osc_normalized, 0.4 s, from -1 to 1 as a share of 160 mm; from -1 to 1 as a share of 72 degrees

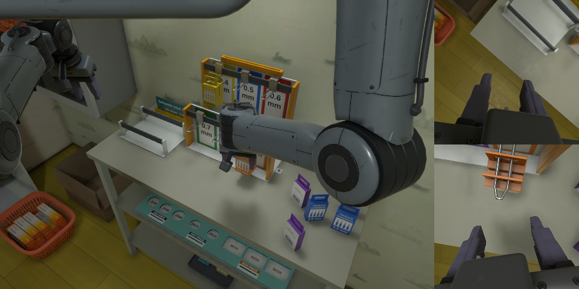R 258 -155 163, 30 -7 -95, -20 -98 0, 62. L 366 271 322, 34 0 -94, 0 -100 0, 40. Base. Camera -356 -109 753, 76 2 -65, 2 -100 -1

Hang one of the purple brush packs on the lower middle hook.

[-0.232, -0.213, 0.054, 0.021, 0.089, 0.462, -0.32, 0.000, 0.000, 0.000, 0.000, 0.000, 0.000, 0.15, 0.000, 0.000, 0.000]
